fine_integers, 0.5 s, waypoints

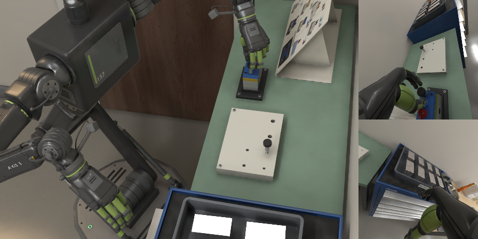R 400 -374 204, 0 0 -100, 100 0 0, 96, tips 15 -12 123, 21 106 124, 4 106 125, -13 107 122, -28 104 102. L 410 319 138, 0 1 -100, -83 55 0, 30, tips 16 -24 125, 24 -69 125, 6 -69 126, -10 -40 66, -21 -39 59. Base. Camera 1031 -796 1302, -44 51 -74, 82 57 -10
40046,-37420,20375,-22201,-22201,7,9600,1497,-1204,12307,2111,10564,12424,396,10633,12532,-1254,10668,12163,-2815,10436,10223,40983,31879,13765,-14792,27646,56,2971,1559,-2418,12459,2393,-6866,12498,620,-6912,12552,-983,-4029,6571,-2125,-3873,5931,0,0,0

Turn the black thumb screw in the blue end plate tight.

40075,-37397,20370,-22201,-22202,5,9600,1492,-1200,12307,2112,10562,12425,393,10631,12533,-1256,10666,12164,-2816,10434,10224,40924,31684,13738,-24892,19018,0,2921,1544,-2428,12460,2395,-6872,12496,598,-6870,12556,-985,-4029,6570,-2064,-3901,5871,-4,1,0
